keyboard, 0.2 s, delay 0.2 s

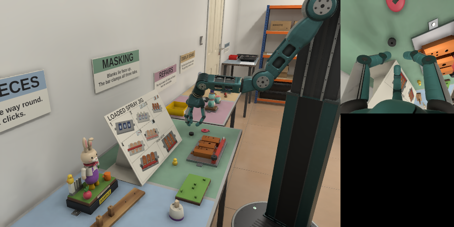R 121 515 1213, -11 99 -10, 22 -7 -97, 33, tips 0 -25 152, 22 12 152, -22 12 152. Base. Camera 601, 0 36 93, 100 0 0

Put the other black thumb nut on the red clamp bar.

> a1 f4 w7 i2 q8 l2 x1
